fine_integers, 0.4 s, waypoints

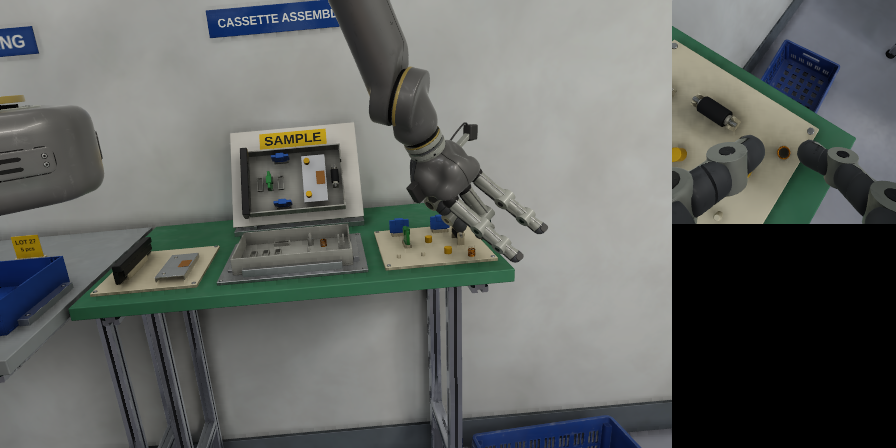R 723 -85 59, 53 -6 -85, -15 -99 -2, 25, tips 0 -27 176, 30 124 158, 0 21 178, -30 121 160. Base. Camera 48 -560 338, 59 75 -31, 76 -64 -8
72328,-8487,5865,29917,-2310,8612,2495,0,-2736,17581,3034,12394,15775,0,2088,17777,-3034,12121,16015,0,0,0

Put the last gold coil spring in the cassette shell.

72328,-8541,2696,29916,-2302,8610,2200,0,-2435,17532,3034,12372,15792,0,2029,17719,-3034,12389,15754,6,0,-2
